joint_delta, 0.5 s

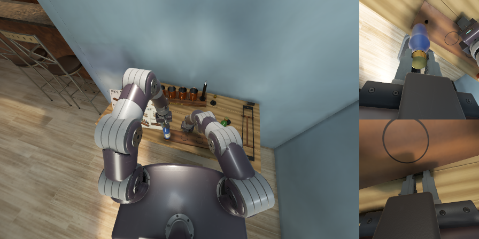R joints -22 84 25 42 5 18 -153, 523 3 19, 17 10 -98, 17 98 12, 17. L joints -7 36 33 91 0 20 21, 442 142 220, 0 0 -100, 23 -97 0, 27. Torso joints 887. Base. Camera 14 7 970, 54 5 -84, 9 -100 0

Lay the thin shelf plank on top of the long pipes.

R504458514527503502494499 L496508493488501512495488 B500500500
